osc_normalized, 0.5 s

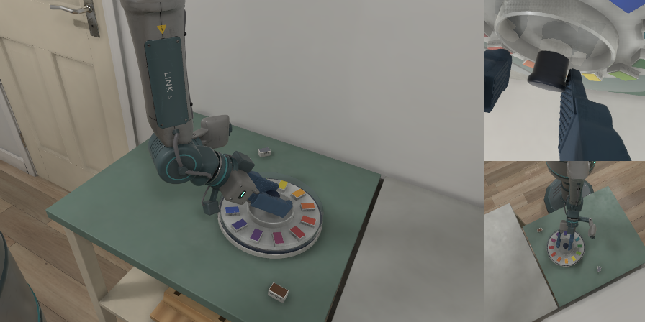R 413 -479 840, 44 -67 -60, 84 54 1, 48. Base. Camera -150 -476 1336, 79 9 -60, 14 -99 4

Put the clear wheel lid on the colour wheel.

[-0.143, 0.253, 0.357, 0.000, 0.000, 0.000, -0.44, 0.000, 0.000, 0.000]
